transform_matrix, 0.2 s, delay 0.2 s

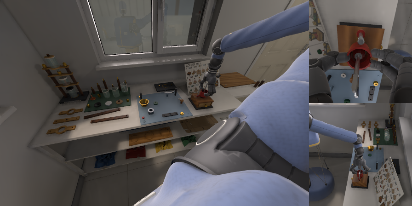R 384 -836 121, -1 0 -100, -87 49 0, 45, tips 0 -36 159, 15 31 159, -15 32 160. Base. Camera 116 -64 628, 57 -48 -66, -65 -76 0
matrix: -0.491 -0.871 -0.005 0.384 -0.871 0.491 -0.005 -0.836 0.006 0.002 -1.000 0.121; gripper: 0.045; thumb: 0.000 -0.036 0.159; index: 0.015 0.031 0.159; middle: -0.015 0.032 0.160
base: 0.000 0.000 0.000

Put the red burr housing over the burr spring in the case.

matrix: -0.493 -0.870 -0.006 0.384 -0.870 0.493 -0.004 -0.836 0.007 0.003 -1.000 0.110; gripper: 0.030; thumb: 0.000 -0.026 0.156; index: 0.015 0.021 0.154; middle: -0.015 0.025 0.158
